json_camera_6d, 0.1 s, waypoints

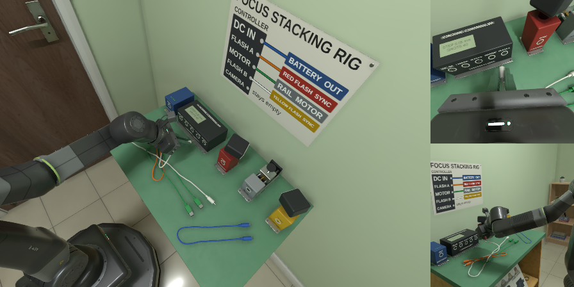R -108 -6 749, 57 17 81, 44 77 -47, 11. Base. Camera 701, 10 -56 -82
{"arm": {"position": [-0.108, -0.006, 0.749], "rotation": [0.699, -0.619, -0.358, 0.438, 0.767, -0.469], "gripper": 0.011}, "base": [0.000, 0.000, 0.000]}

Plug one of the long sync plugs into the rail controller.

{"arm": {"position": [-0.129, -0.035, 0.788], "rotation": [0.611, -0.741, -0.281, 0.640, 0.670, -0.376], "gripper": 0.000}, "base": [0.001, 0.000, 0.000]}
